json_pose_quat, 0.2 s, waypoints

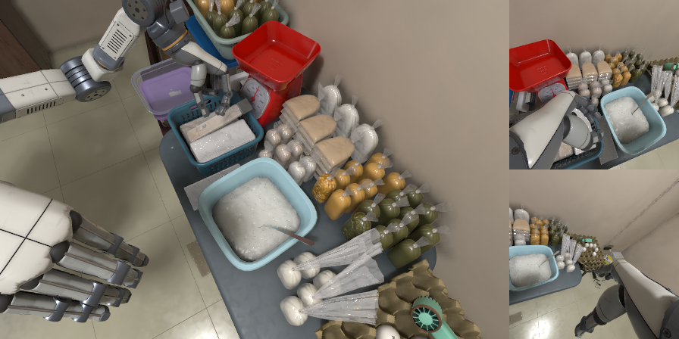R 478 80 431, 0 0 -100, 100 0 0, 96, tips 15 -12 123, 21 106 124, 4 106 125, -13 107 122, -28 104 102. L 465 421 247, 23 -61 -76, -66 -67 34, 18, tips 15 -30 124, 23 -63 125, 6 -64 125, -10 -40 66, -21 -39 59. Camera 652 69 712, -11 46 -88, 96 29 3
{"right": {"position": [0.478, 0.080, 0.431], "rotation": [0.000, 0.708, 0.707, 0.000], "gripper": 0.096, "thumb": [0.015, -0.012, 0.123], "index": [0.021, 0.106, 0.124], "middle": [0.004, 0.106, 0.125], "ring": [-0.013, 0.107, 0.122], "little": [-0.028, 0.104, 0.102]}, "left": {"position": [0.465, 0.421, 0.247], "rotation": [0.266, 0.887, -0.304, 0.222], "gripper": 0.018, "thumb": [0.015, -0.030, 0.124], "index": [0.023, -0.063, 0.125], "middle": [0.006, -0.064, 0.125], "ring": [-0.010, -0.040, 0.066], "little": [-0.021, -0.039, 0.059]}}

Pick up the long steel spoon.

{"left": {"position": [0.518, 0.390, 0.230], "rotation": [0.286, 0.900, -0.237, 0.229], "gripper": 0.019, "middle": [0.006, -0.063, 0.125]}}
